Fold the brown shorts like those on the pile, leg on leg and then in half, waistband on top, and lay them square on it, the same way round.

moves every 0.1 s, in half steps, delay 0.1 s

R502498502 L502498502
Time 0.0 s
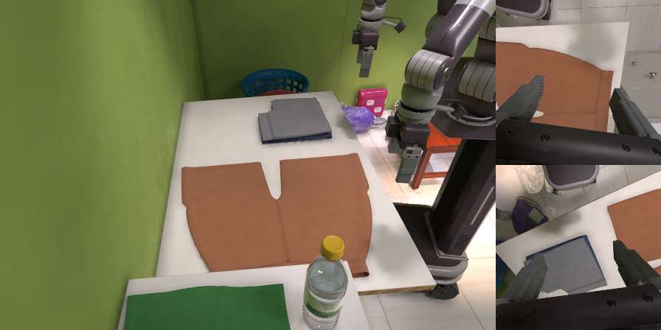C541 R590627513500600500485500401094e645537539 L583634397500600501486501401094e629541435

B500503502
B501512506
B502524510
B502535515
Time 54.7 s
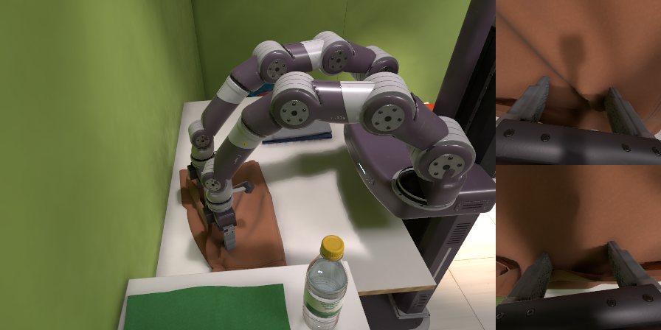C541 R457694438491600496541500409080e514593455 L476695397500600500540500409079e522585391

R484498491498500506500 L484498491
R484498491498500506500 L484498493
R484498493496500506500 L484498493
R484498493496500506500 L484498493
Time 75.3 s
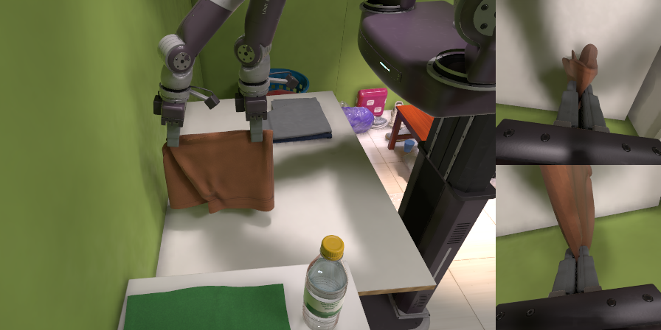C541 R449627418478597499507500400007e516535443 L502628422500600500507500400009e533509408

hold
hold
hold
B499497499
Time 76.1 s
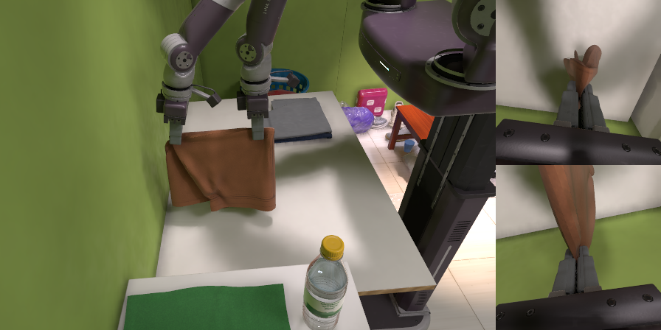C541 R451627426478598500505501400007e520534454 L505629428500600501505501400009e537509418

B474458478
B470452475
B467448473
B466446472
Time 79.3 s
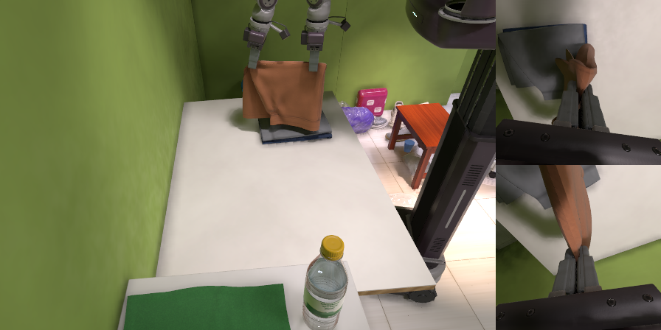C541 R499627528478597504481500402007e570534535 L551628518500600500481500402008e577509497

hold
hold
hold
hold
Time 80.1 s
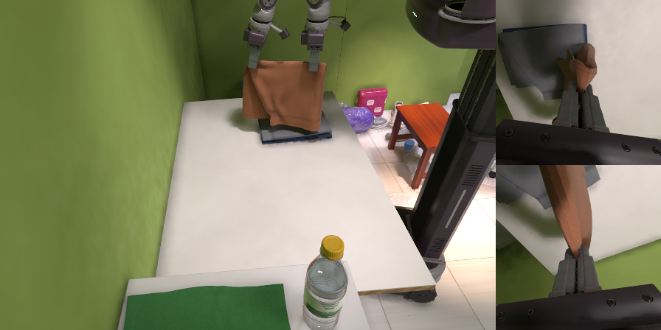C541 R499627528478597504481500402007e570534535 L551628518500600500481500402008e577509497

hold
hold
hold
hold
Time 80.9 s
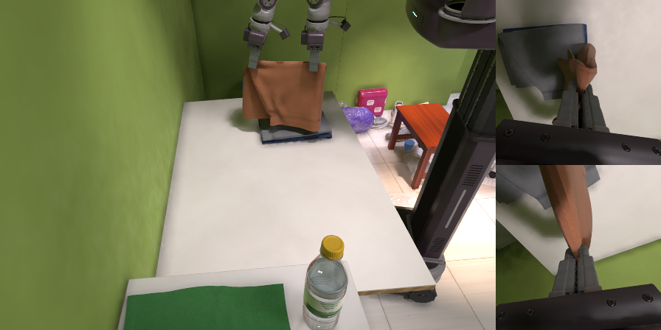C541 R499627528478597504481500402007e570534535 L551628518500600500481500402008e577509497

hold
hold
R504498502500502500500 L500498498500502500500
R504498504500504500500 L494498498500504500500
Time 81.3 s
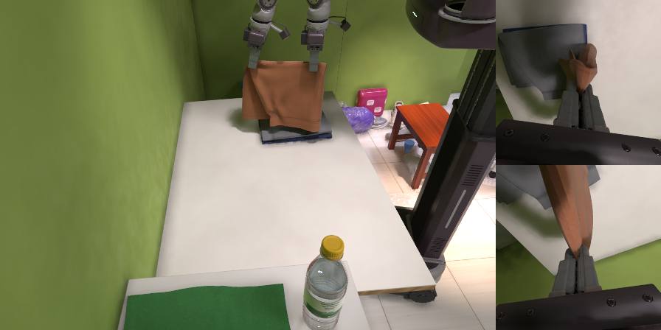C541 R499627528478597504481500402007e570534535 L551628518500600500481500402008e577509497

R500498506500506500500 L492496498500506500500
R496496508498506500500 L492496498500506500500
R493496512498508500500 L490498496498508500500
R493496514498512500500 L488496495498510502500
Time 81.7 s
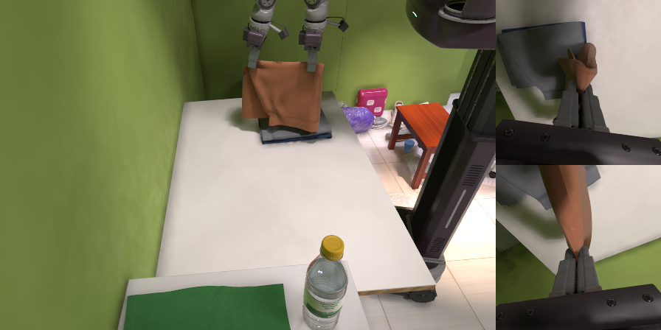C541 R498627529479598504477499403007e569536537 L549628517500600500477500403008e576510497

R493496516498514502500 L484496495498512502500
R493498518498514502500 L482496493498514502500
R491498520496514500500 L482498491496516502500
R489496520496516500500 L480498491496518502500
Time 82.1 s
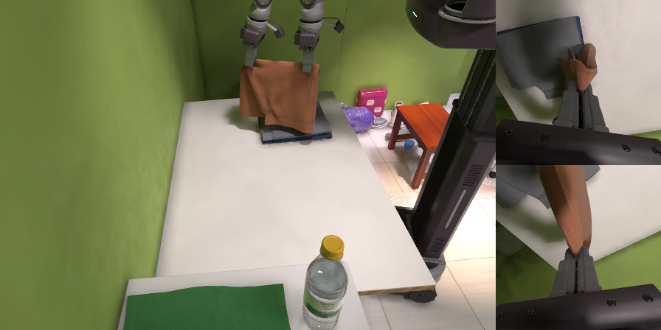C541 R496627533479598505467497406007e569539539 L545628516499600498467498406008e574511496

R489496523496518502500 L476498493496518502500
R487498523496520502500 L472498493496520502500
R489498525494522502500 L470498491496522504500
R489496527494522504500 L470496491494522504500
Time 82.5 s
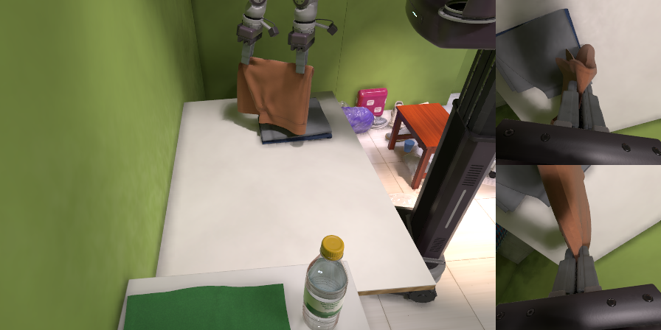C541 R492627538480598504454494411007e568544542 L538628514498600495454494411008e572513495

R491496528494522504500 L468496492494522504500
R491496528494524504500 L466496494494524506500
R493498528494524504500 L466498492494524506500
R493498528494524504500 L462498492494524506500
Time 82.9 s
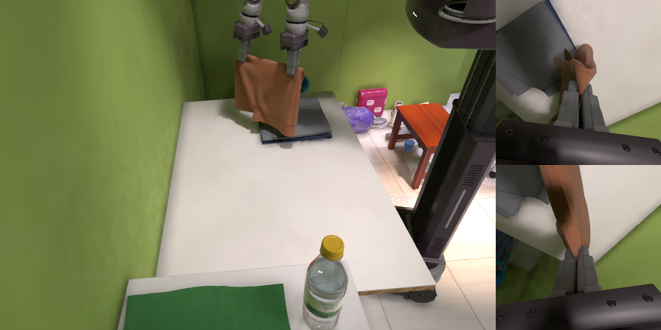C541 R489627544478598503439488422007e568549546 L531628513494599491439489421008e570515495

R495496530494524504500 L462498494494526506500
R495496528494524506500 L462498496494526508500
R497498528492526506500 L462498496494526508500
R499498528492526506500 L460498498494526508500
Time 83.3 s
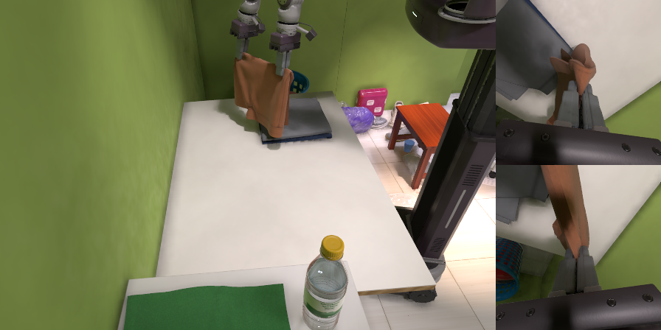C541 R487627551476597502426483435007e568552550 L521628512487599489426483435008e567518494

R499498526494524508500 L460500498494526510500
R501500526494524508500 L460500498496524510500
R503502524494524508500 L462502500496524510500
R503502522494522508500 L464504500496524510500
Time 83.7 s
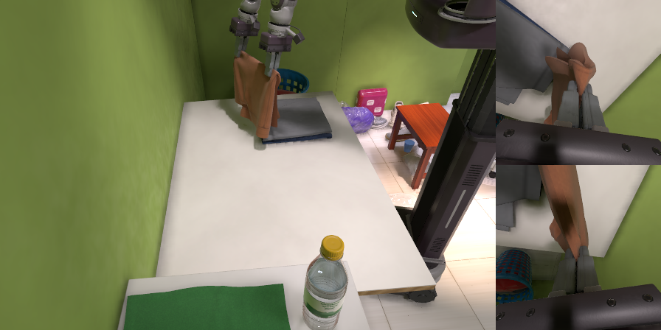C541 R486628557471596501416475451006e568549553 L512629512479597488416476451008e565523494

R503502520494522510500 L464504502496524510500
R503502520494522510500 L466504504496522510500
R503504518496520508500e500492510 L468504504495520512500
R503504516496518508500e500494508 L468506502495520512500
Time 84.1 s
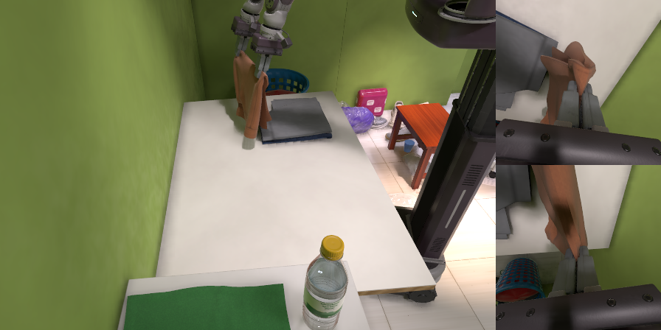C541 R485629562465594502411468467006e568545556 L503630513471595489411469467008e564527494

R503504514496518510500e500494508 L470506505498520510500
R503502514496518510500 L474504505498518510500
R505502512498516508500 L476504503498516510500
R506502510498514508500 L478502503500514508500
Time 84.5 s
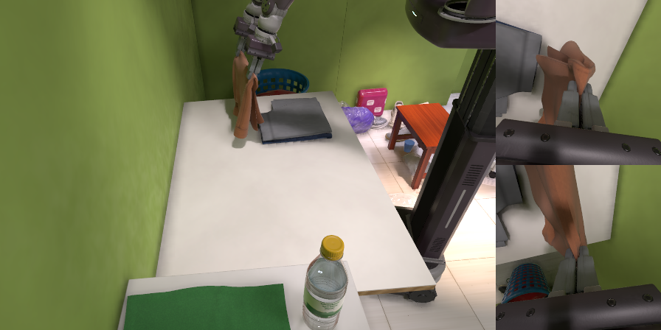C541 R485631565460591503410461481006e568542557 L496632514463592491410462480008e562531494

R504504508498512506500 L482502503500514508500
R504500508498510506500 L484502503498512508500
R504500506498508506500 L488502503498510506500
R504500504500508504500 L492502504500508504500
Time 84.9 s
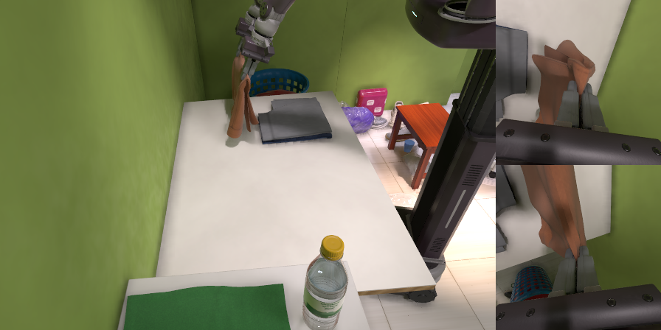C541 R485632567456590505411456489006e569541558 L491633515458590494410457489008e562534493

R504500504500506502500 L494500502500506504500
R504498502500504502500 L496498500500504504500
R504498502500502502500 L500498498
hold
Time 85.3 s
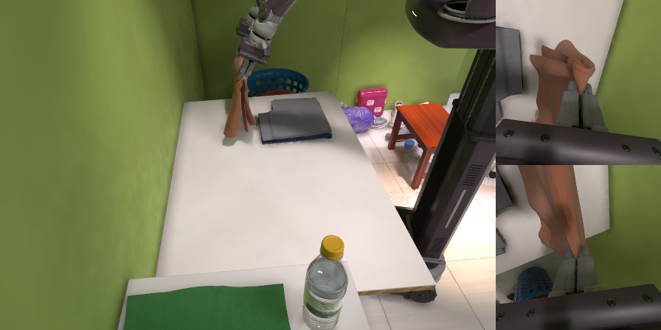C541 R485633568454589507411455493006e569541558 L489634516455589496411455493008e561535493

hold
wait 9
R508502498 L510504498
R512508499 L514510501
R514512501 L514514501
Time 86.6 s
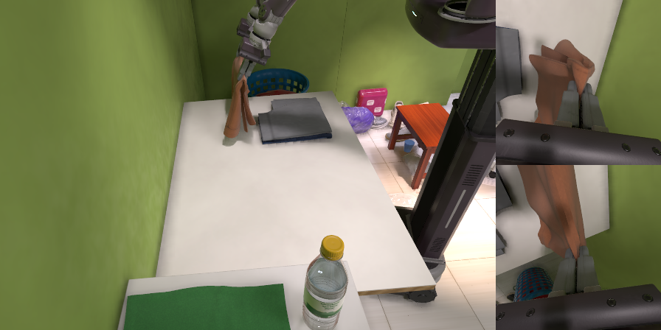C541 R486634568454589507411455493006e569541558 L490635516455589496411455493008e562536493

R512512501 L514514501500500500500
R512512501 L514514499
R514514501 L514514499
R516514501 L516514499
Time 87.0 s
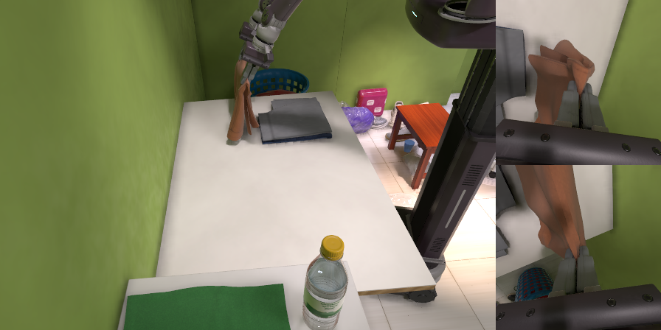C541 R488637568454589507411455493006e569543558 L492639516455589496411455492008e562538494

R518514499 L516512499
R518512499 L518512499
R520512501 L522512499
R524512501 L524514499
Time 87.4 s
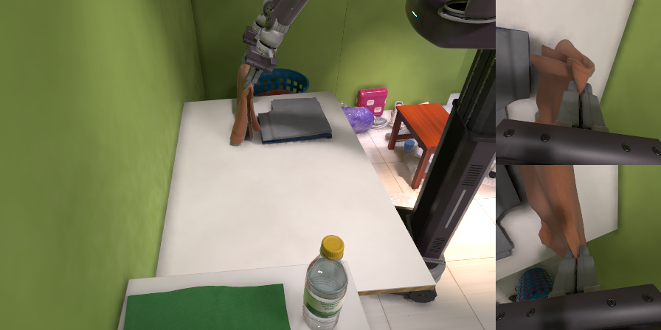C541 R491641568454589507411455492006e569543558 L495642517455589496411455492008e564540495

R526510501 L526512501
R526510501 L528510501
R528510501 L528510501
R530510501 L530510499
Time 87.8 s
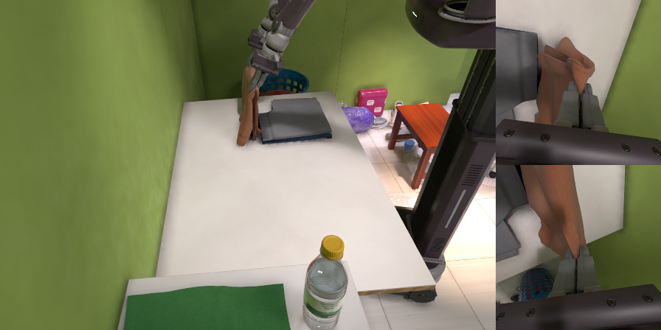C541 R497644569454589507411455493006e570541559 L501645517455589496411455492008e566541495

R530508501 L532508500
R534508502 L534508502
R532504502 L534508500500500498500
R534506500 L534506500
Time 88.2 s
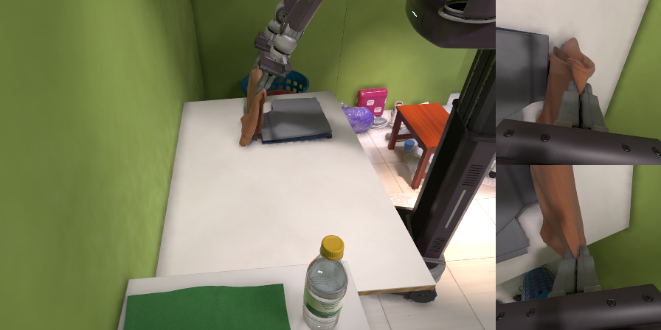C541 R503647569454589507411455493006e571539560 L507648518455589496411455492008e570541496

R534506500 L536506500
R534506502 L536506500
R536506502 L536508500
R536508502 L536510500
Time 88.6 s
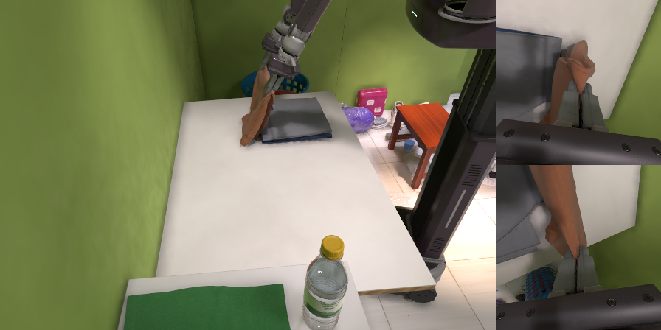C541 R510649570454589507411455492006e572537561 L514650518455589496411455492008e574541496

R534510502 L534510502
R534512502 L534512502
R534514502 L534514502
R532514502 L534516500
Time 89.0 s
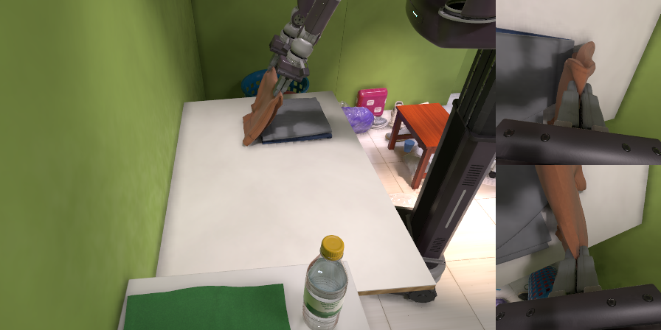C541 R518652571454589507411455492006e574538562 L521653519455589496411455492007e579543497

R534516502e496506508 L534516500
R534516502 L534516502
R532516502 L532516502
R532518500 L532518500
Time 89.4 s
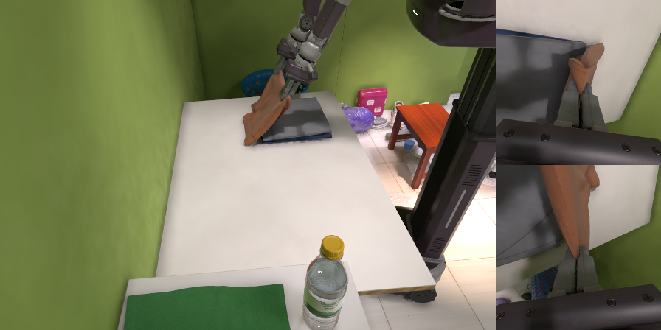C541 R524656571454589507411455493006e573539563 L528657519455589496411455492007e583546497

R532518500 L532518500
R532518502 L532520500
R530518501 L530520499
R528518499 L528520499
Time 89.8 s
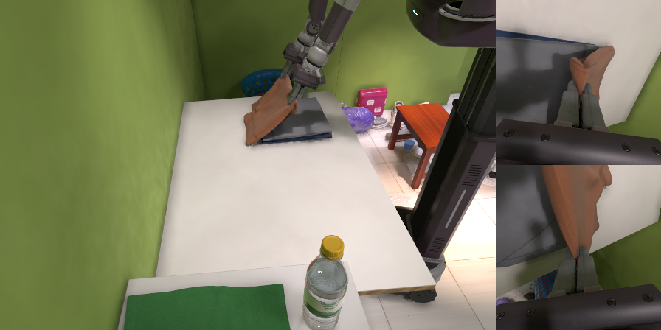C541 R531660572454589507411455493006e574542564 L535661520455589496411455492007e587550498

R530520499 L530520499
R530520501 L530518499
R526518501 L528518499
R526518499 L526520499
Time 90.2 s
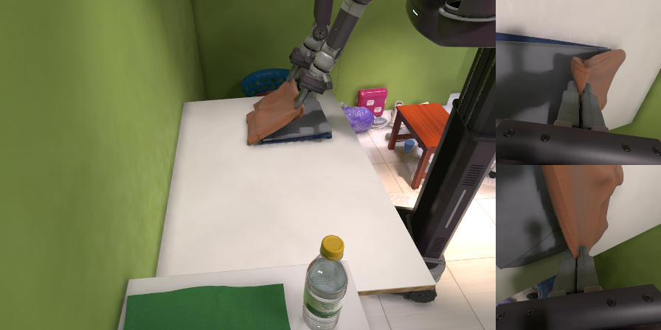C541 R537665572454589507411455493006e575546566 L541666520455589496411455492007e591554498

R526518499 L526520499
R526518499 L526518499e472490549
R524518501 L524518499e472490549
R524518501 L526518501e499508518
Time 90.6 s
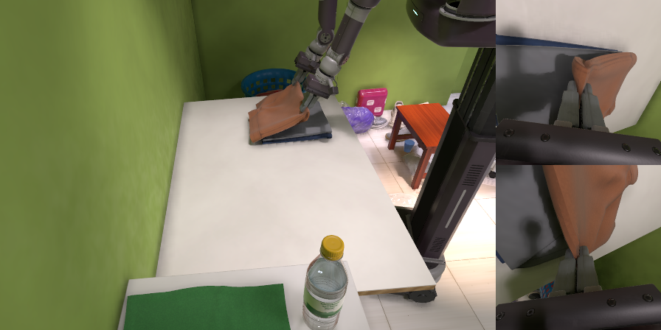C541 R542670572454589507411455493006e576550567 L546671521455589496411455492007e589555504

R524516499 L524518499e512518505
R522516499 L524516499
R522516499 L522514499
R520514499 L520514499
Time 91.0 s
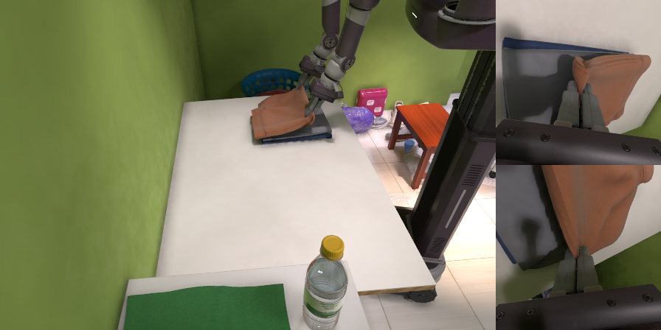C541 R547674573454589507411455493006e577554568 L551675521455589496411455492007e592558505

R520516499 L520516499
R518514501 L518516499
R518512501 L518514499
R518512499 L518512499
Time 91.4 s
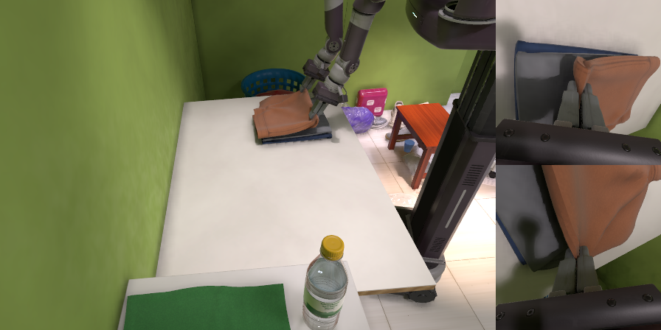C541 R550678573454589507411455493006e579558569 L555679521455589496411455492007e594562505

R518512499 L516512499
R516510499 L516512499
R514510499 L516510499
R514510499 L514510499
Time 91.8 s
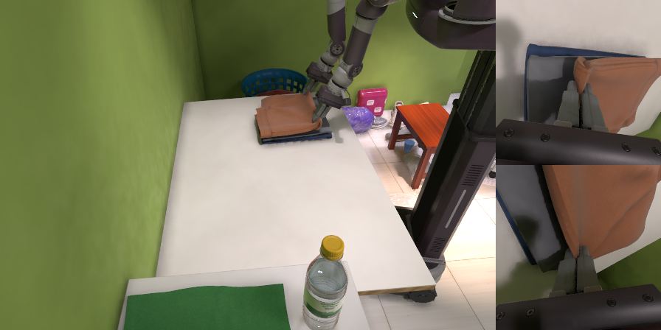C541 R554681573454589507411455493006e580561569 L558682522455589496411455492007e597565506

R512508499 L512508499
R508502498
hold
hold
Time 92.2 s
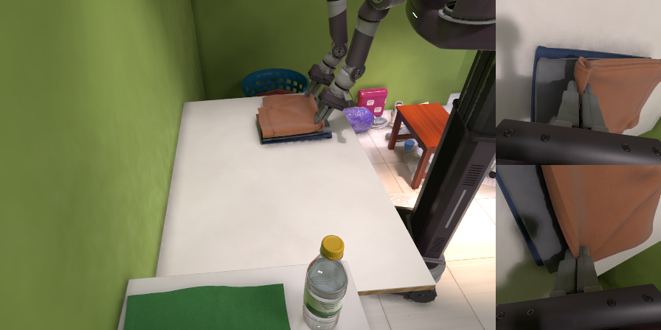C541 R556683573454589507411455493006e580562570 L560684522455589496411455492007e597566506

hold
hold
Re502500500 Le491498512
L502500498498500500500
R504500498 L504500498
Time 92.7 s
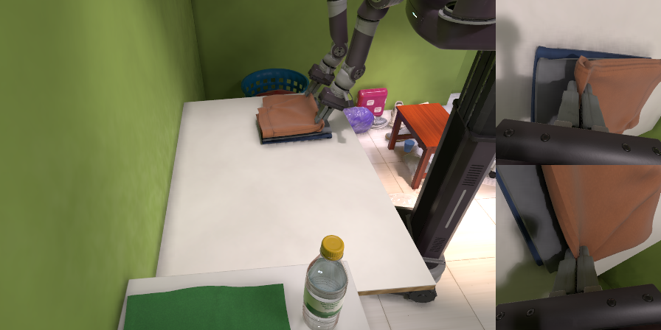C541 R555683573454589507411455493006e581562570 L560684522455589496411455492007e596566507

R506504498 L506502498
R508506498498500498500 L506506498500502498500
R510506498 L508506498
R510506498 L510506496
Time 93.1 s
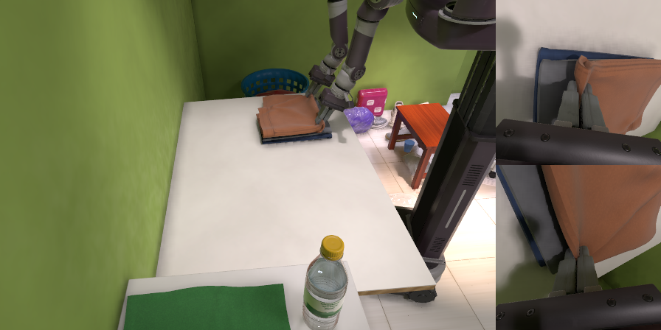C541 R557684573455589506411455493007e581564570 L560685522455589496411455493008e597567508

R510506498 L510506496
R510506498 L508506498
R500496498500500500500 L500496498500500500500
L500496498
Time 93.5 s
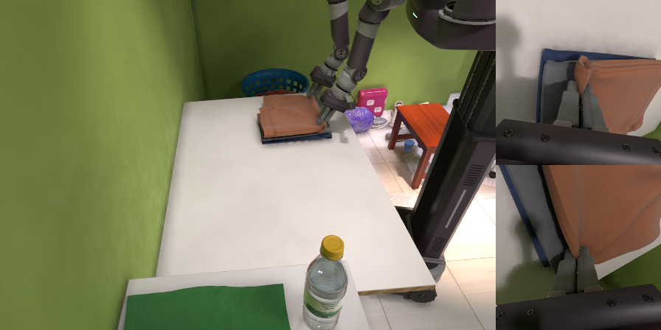C541 R557685573454589506411454493007e582564570 L561685522454589496411454493008e598567508

hold
hold
hold
hold
R500496498500500500509 L498496498500500498515
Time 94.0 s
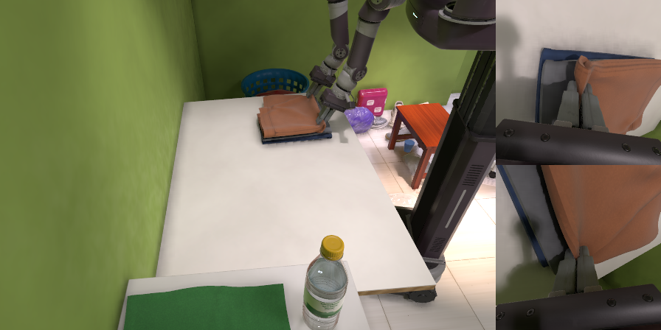C541 R557685573454589506411455493007e582564570 L561685522454589496411454493008e598567508

R496494498500500500519 L496494498500500498518
R494492498 L494494498
R494490498500500500510 L494492498500500500510
R494492498 L494492498
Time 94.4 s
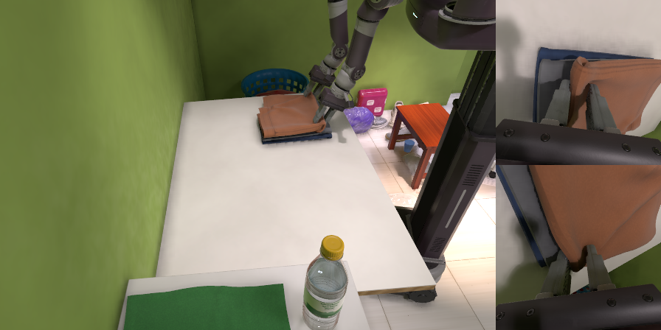C541 R556683573454589506411455493036e581563570 L560684522455589496411455493036e596566508

R496494498 L496492498
R500494498 L500492498
R504492498 L502494498
R508490498 L508492498
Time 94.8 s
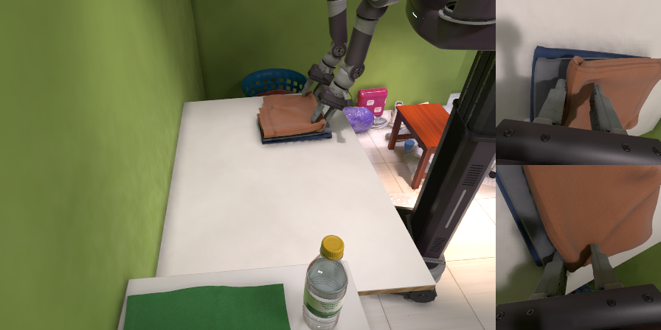C541 R556682573454589506411455493036e581562570 L559683522455589496411455493036e596565508

R510488496500500500504 L512488499500500500504
R512482497 L516484499
R518480497502500500504 L518480499500500500504
R520476497 L518476499
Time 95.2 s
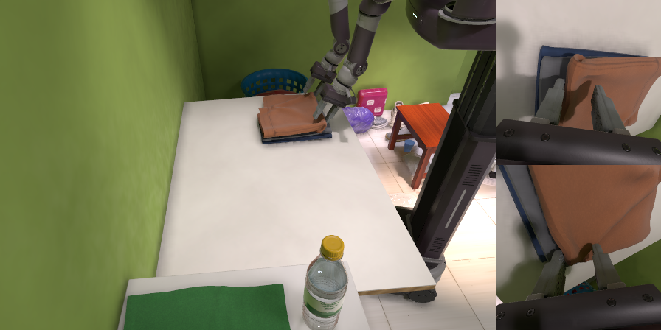C541 R558679573455589506411455493044e581559570 L562680522455589496411455493044e598561508

R520472497500500500506 L520472499500500500506
R518468497 L520468499
R518464495500500500506 L518464499500500500506
R518464495 L518464499
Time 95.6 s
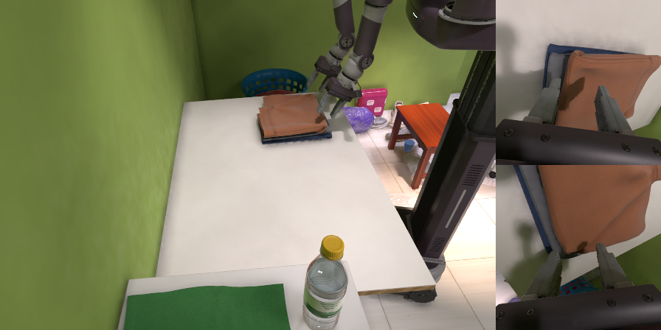C541 R562672572454589506411455493056e581552571 L566673522455589496411455493056e601554509

R520464495500500500506 L520466499500500500506
R516468497 L518468499
R514476497 L514474499
R508486496 L506486498
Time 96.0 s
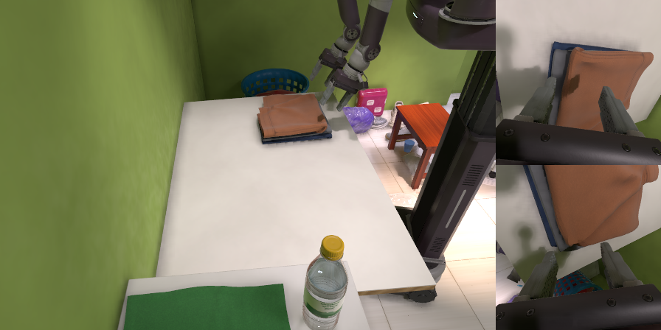C541 R566666572455589506411455493062e582546572 L570666522455589496411455493062e604547509

R502494498
hold
hold
hold
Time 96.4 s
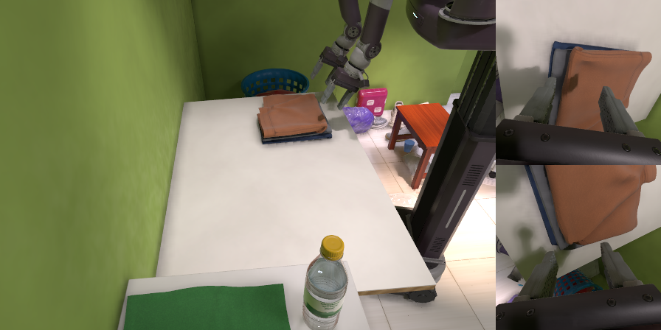C541 R566665572455589506411455493062e582546572 L570666522455589496411455493062e604547509

hold
R502498496
hold
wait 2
R504492498500500498505 L502492496500500500505
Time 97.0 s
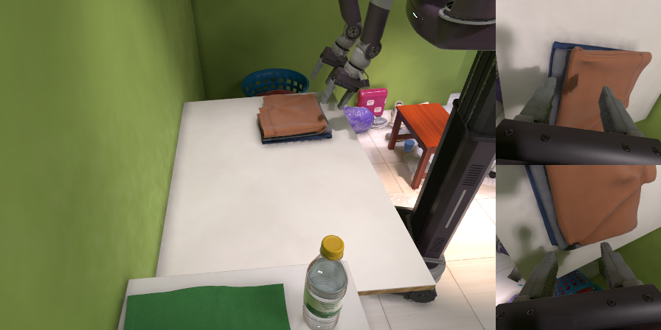C541 R566665572455589506411455493062e582546572 L570666522455589496411455493062e604547509

R506486500500500498506 L504484496500498498506
R506476502500498498500 L506476494500498494500
R506468502500498496507 L506470490502498492507
R510462502498498492500 L507462488502496492500
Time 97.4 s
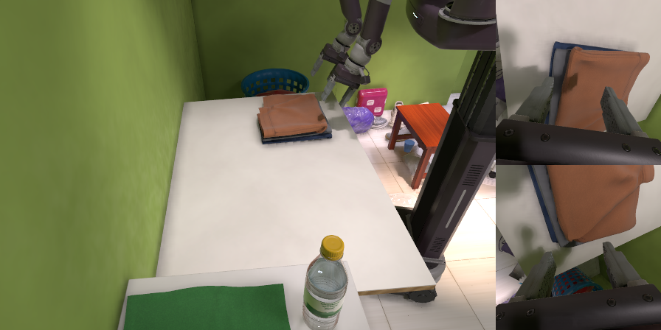C541 R567660573457590505410457492075e582540573 L571661522458591496409458492075e603541508

R512456505498498492507 L507456488500496490506
R512452507498498492500 L507452488500496490500
R512452507498496492506 L507450488500494490507
R510452506500496492500 L509450488501496488500
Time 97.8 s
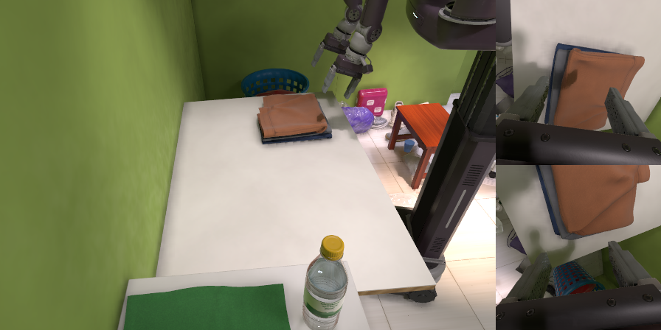C541 R570650574462593503408463491088e584528575 L572651520466594496407465488088e601529506

R510454506500498492504 L509452488501496488504
R510460504498498492500 L506460490500496492500
R508466504498498494500 L504466490500496494500
R504476502500498496500 L504474492500498494500
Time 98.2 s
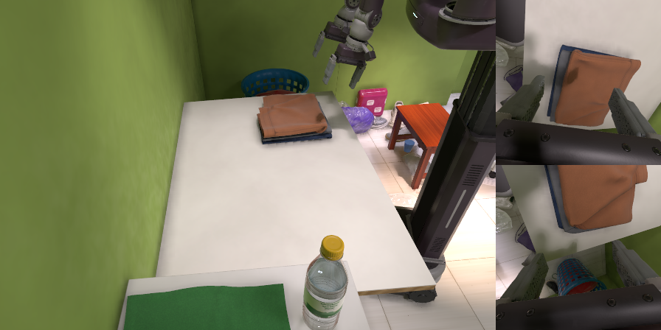C541 R572642576467595502406468489092e587518576 L573642518472596496405472485092e599519505

R504484500 L502484494500500496500
R502490500500500498500 L502492496
R502496498
hold
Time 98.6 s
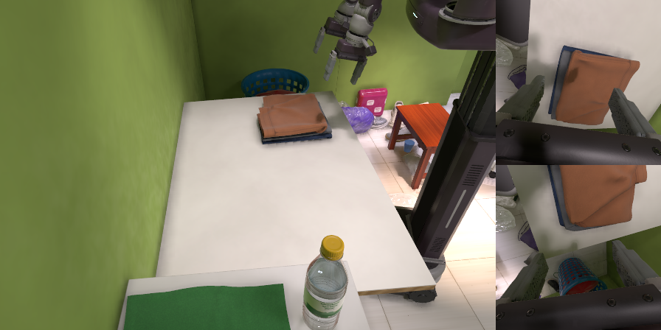C541 R572640576469595502405469489092e587516576 L573639517474596496405474485092e598516504

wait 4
L500500496
hold
hold
hold
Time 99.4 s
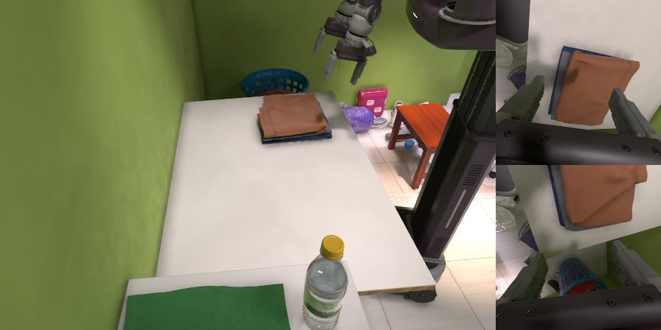C541 R572640576469595502405469489092e587516576 L573640517474596496405474485092e598517504

hold
hold
hold
hold
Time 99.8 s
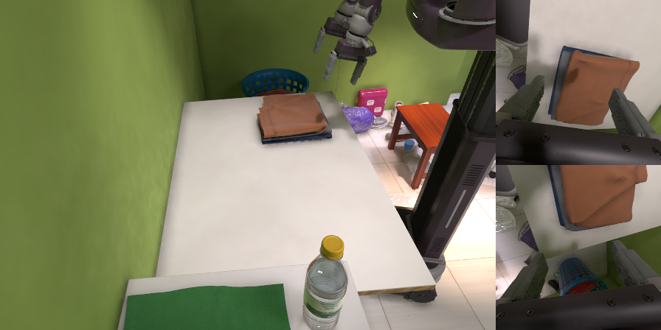C541 R572640576469595502405469489092e587516576 L573640517474596496405474485092e598517504

hold
hold
